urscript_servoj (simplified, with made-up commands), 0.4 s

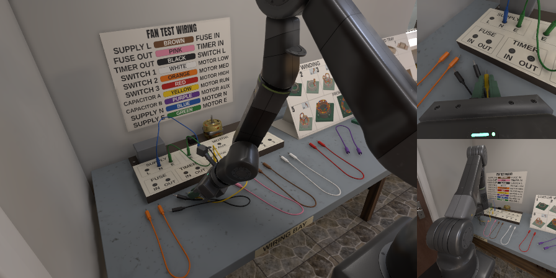R joints -16 53 102 144 24 20, 549 250 838, 59 42 -69, 58 -82 0, 11. Torso joints 480. Base. Camera 30 431 1335, 78 -38 -49, -48 -88 -9
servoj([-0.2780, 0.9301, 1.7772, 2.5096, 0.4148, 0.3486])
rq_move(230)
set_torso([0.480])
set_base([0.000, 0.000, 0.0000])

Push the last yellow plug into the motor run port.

servoj([-0.2819, 0.9056, 1.7823, 2.4930, 0.3958, 0.3706])
rq_move(255)
set_base([0.000, 0.000, -0.0001])
